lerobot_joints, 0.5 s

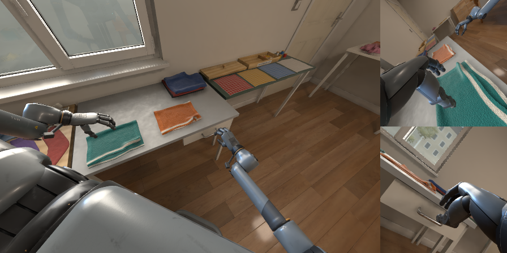R joints 14 21 -46 80 -6 8 31, 587 37 754, 48 51 -71, 50 51 70, 24, tips 17 26 123, 25 66 124, 6 67 124, -14 68 121. L joints -7 121 -68 94 34 59 37, 323 577 868, 14 -14 -98, -76 62 -20, 80, tips 17 1 124, 28 -94 125, 6 -95 125, -17 -95 121. Torso joints 621. Base. Head 22 50. Camera 121 29 1371, 60 24 -77, 37 -93 0
{"right_j1.pos": 14.2, "right_j2.pos": 21.0, "right_j3.pos": -46.3, "right_j4.pos": 79.7, "right_j5.pos": -6.1, "right_j6.pos": 7.5, "right_j7.pos": 31.4, "right_grip.pos": 25, "right_thumb_x.pos": 17.0, "right_thumb_y.pos": 26.4, "right_thumb_z.pos": 123.3, "right_index_x.pos": 25.3, "right_index_y.pos": 66.4, "right_index_z.pos": 124.3, "right_middle_x.pos": 5.6, "right_middle_y.pos": 67.0, "right_middle_z.pos": 124.4, "right_ring_x.pos": -14.4, "right_ring_y.pos": 67.5, "right_ring_z.pos": 121.3, "left_j1.pos": -6.7, "left_j2.pos": 121.3, "left_j3.pos": -67.8, "left_j4.pos": 93.8, "left_j5.pos": 34.3, "left_j6.pos": 59.4, "left_j7.pos": 37.5, "left_grip.pos": 83, "left_thumb_x.pos": 16.7, "left_thumb_y.pos": 1.4, "left_thumb_z.pos": 123.9, "left_index_x.pos": 27.9, "left_index_y.pos": -94.5, "left_index_z.pos": 124.7, "left_middle_x.pos": 5.6, "left_middle_y.pos": -95.2, "left_middle_z.pos": 124.7, "left_ring_x.pos": -16.9, "left_ring_y.pos": -94.7, "left_ring_z.pos": 120.6, "t1.pos": 621.0, "forward.pos": 0.0, "left.pos": 0.0, "turn_left.pos": 0.0, "pan.pos": 21.9, "tilt.pos": 50.0}

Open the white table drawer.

{"right_j1.pos": 21.4, "right_j2.pos": 11.6, "right_j3.pos": -46.5, "right_j4.pos": 59.7, "right_j5.pos": -2.9, "right_j6.pos": 17.8, "right_j7.pos": 26.5, "right_grip.pos": 25, "right_thumb_x.pos": 17.1, "right_thumb_y.pos": 26.0, "right_thumb_z.pos": 123.6, "right_index_x.pos": 25.2, "right_index_y.pos": 66.5, "right_index_z.pos": 124.3, "right_middle_x.pos": 5.6, "right_middle_y.pos": 66.9, "right_middle_z.pos": 124.4, "right_ring_x.pos": -13.9, "right_ring_y.pos": 67.5, "right_ring_z.pos": 121.3, "left_j1.pos": -6.7, "left_j2.pos": 121.3, "left_j3.pos": -67.9, "left_j4.pos": 93.9, "left_j5.pos": 34.4, "left_j6.pos": 59.4, "left_j7.pos": 37.4, "left_grip.pos": 83, "left_thumb_x.pos": 16.8, "left_thumb_y.pos": 1.3, "left_thumb_z.pos": 124.0, "left_index_x.pos": 27.6, "left_index_y.pos": -95.2, "left_index_z.pos": 124.6, "left_middle_x.pos": 5.6, "left_middle_y.pos": -95.3, "left_middle_z.pos": 124.7, "left_ring_x.pos": -16.6, "left_ring_y.pos": -94.9, "left_ring_z.pos": 120.6, "t1.pos": 620.9, "forward.pos": 0.4, "left.pos": 0.0, "turn_left.pos": 0.0, "pan.pos": 21.8, "tilt.pos": 50.0}
